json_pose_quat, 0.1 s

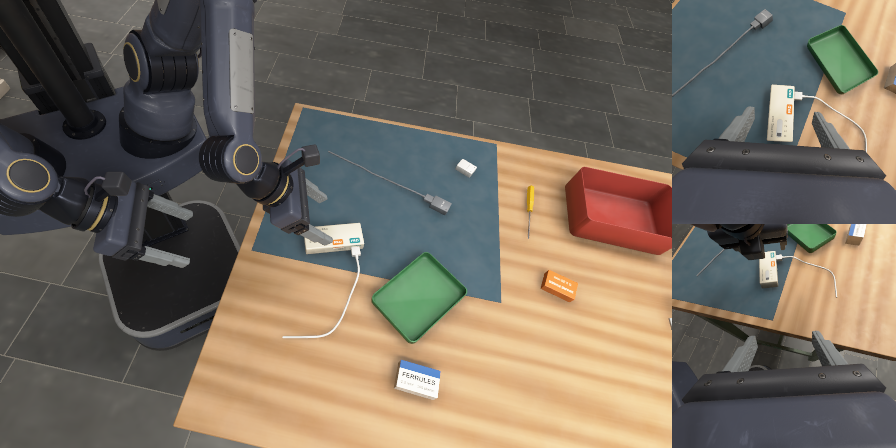R 415 110 134, 24 64 -73, 93 -37 -2, 80. L 468 347 100, 23 57 -79, 93 -37 0, 84. Camera 800 150 708, -43 30 -85, 48 87 6
{"right": {"position": [0.415, 0.110, 0.134], "rotation": [0.214, -0.771, -0.520, -0.299], "gripper": 0.080}, "left": {"position": [0.468, 0.347, 0.100], "rotation": [0.183, -0.783, -0.528, -0.271], "gripper": 0.084}}

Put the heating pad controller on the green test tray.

{"right": {"position": [0.408, 0.066, 0.146], "rotation": [0.214, -0.772, -0.520, -0.298]}, "left": {"position": [0.461, 0.334, 0.072], "rotation": [0.183, -0.784, -0.529, -0.269]}}
